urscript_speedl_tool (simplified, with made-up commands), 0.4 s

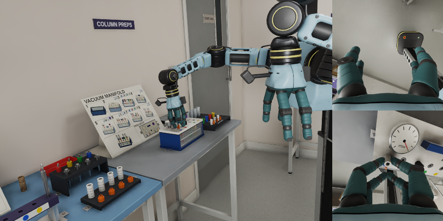R 30 337 1113, 14 99 -3, 36 -2 93, 7, tips 19 -11 130, 19 12 130, -19 4 128, -19 -7 129. L 245 185 542, 0 100 0, 5 0 100, 112, tips 19 66 131, 19 -66 131, -19 -66 131, -19 66 131. Base. Camera 451, -2 23 97, 100 9 0

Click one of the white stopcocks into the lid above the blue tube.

right: speedl(in_tool([0.000, 0.000, -0.003, 0.00, 0.00, 0.00]), a=5)
right: rq_move(201)
right: set_thumb([0.000, -0.043, 0.009])
right: set_index([0.000, 0.047, 0.015])
right: set_middle([0.000, 0.056, 0.017])
right: set_ring([0.000, -0.046, 0.017])
left: speedl(in_tool([0.000, 0.000, 0.000, 0.00, 0.00, 0.00]), a=5)
left: rq_move(0)
left: set_thumb([0.000, 0.000, 0.000])
left: set_index([0.000, 0.000, 0.000])
left: set_middle([0.000, 0.000, 0.000])
left: set_ring([0.000, 0.000, 0.000])
set_base([0.000, 0.000, 0.000])
